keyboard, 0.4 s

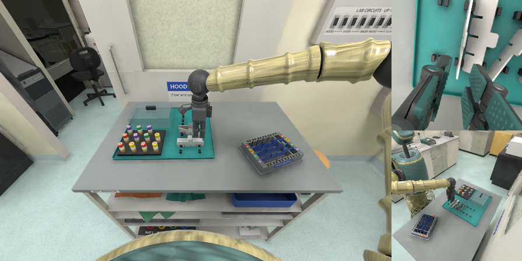R 17 451 499, 1 100 0, 11 0 99, 24. Head 11 42. Camera 554, 0 66 75, 100 0 0

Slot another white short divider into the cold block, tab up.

> a39 f16 w3 q6
